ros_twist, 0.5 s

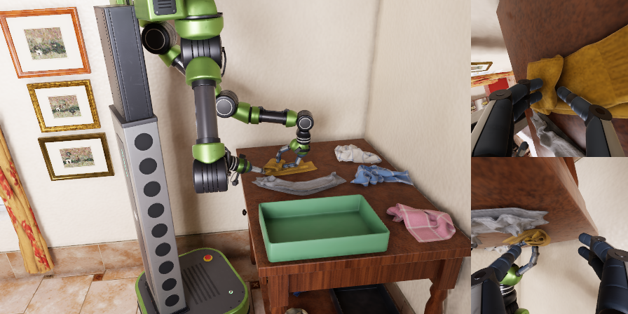R 327 -64 823, 69 45 -56, -55 84 0, 90, tips 0 -54 145, 12 53 147, -12 53 147. L 504 -39 798, -43 52 -74, 48 -57 -67, 22, tips 0 21 146, 12 -19 147, -12 -18 146. Base. Camera -327 -1252 1542, 39 81 -43, 89 -46 -5

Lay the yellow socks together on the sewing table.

right_twist: {linear: {x: 0.000, y: 0.000, z: 0.000}, angular: {x: 0.00, y: 0.00, z: 0.00}}
right_gripper: {position: 0.090}
right_thumb: {thumb_x: 0.000, thumb_y: 0.000, thumb_z: 0.000}
right_index: {index_x: 0.000, index_y: 0.000, index_z: 0.000}
right_middle: {middle_x: 0.000, middle_y: 0.000, middle_z: 0.000}
left_twist: {linear: {x: 0.013, y: -0.018, z: 0.011}, angular: {x: -0.44, y: -0.35, z: 0.00}}
left_gripper: {position: 0.021}
left_thumb: {thumb_x: 0.000, thumb_y: -0.003, thumb_z: -0.001}
left_index: {index_x: 0.000, index_y: 0.000, index_z: 0.000}
left_middle: {middle_x: 0.000, middle_y: 0.000, middle_z: 0.000}
cmd_vel: {linear: {x: 0.000, y: 0.000}, angular: {z: 0.000}}
